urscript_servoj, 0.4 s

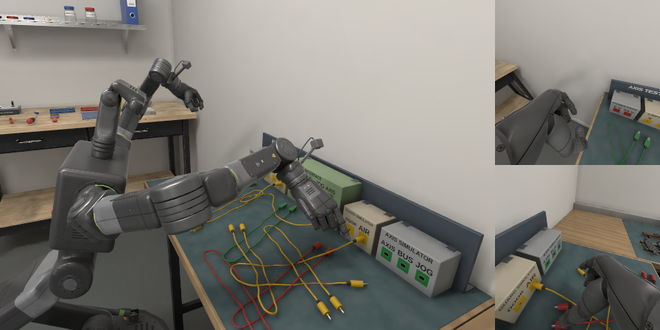R joints 142 49 -117 89 68 -88 127, 655 -389 112, 47 6 -88, 13 -99 0, 69, tips 15 -10 123, 15 103 124, 6 44 74, -10 40 66, -22 39 60. L joints 161 63 -88 114 90 -112 108, 439 309 273, 39 -27 -88, -57 -82 0, 13, tips 17 -27 106, 17 -67 108, 6 -44 74, -10 -40 66, -21 -39 59. Torso joints 121. Base. Camera 231 -990 531, 29 89 -35, 95 -30 2
servoj([2.4785, 0.8465, -2.0478, 1.5465, 1.1864, -1.5342, 2.2198]) # right
rq_move(73) # right
set_thumb([0.015, -0.010, 0.123]) # right
set_index([0.015, 0.103, 0.124]) # right
set_middle([0.006, 0.044, 0.074]) # right
set_ring([-0.010, 0.040, 0.066]) # right
set_little([-0.022, 0.039, 0.060]) # right
servoj([2.8031, 1.1019, -1.5412, 1.9969, 1.5644, -1.9488, 1.8893]) # left
rq_move(219) # left
set_thumb([0.017, -0.027, 0.106]) # left
set_index([0.017, -0.067, 0.108]) # left
set_middle([0.006, -0.044, 0.074]) # left
set_ring([-0.010, -0.040, 0.066]) # left
set_little([-0.021, -0.039, 0.059]) # left
set_torso([0.121])
set_base([0.000, 0.000, 0.0000])

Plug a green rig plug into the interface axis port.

servoj([2.4686, 0.7914, -2.0223, 1.7137, 1.1671, -1.5022, 2.3163]) # right
rq_move(148) # right
set_thumb([0.015, 0.013, 0.124]) # right
set_index([0.015, 0.090, 0.125]) # right
set_little([-0.021, 0.039, 0.060]) # right
servoj([2.8020, 1.1023, -1.5418, 1.9983, 1.5641, -1.9480, 1.8901]) # left
set_thumb([0.017, -0.026, 0.106]) # left
set_little([-0.022, -0.039, 0.059]) # left
set_base([0.000, 0.000, 0.0003])
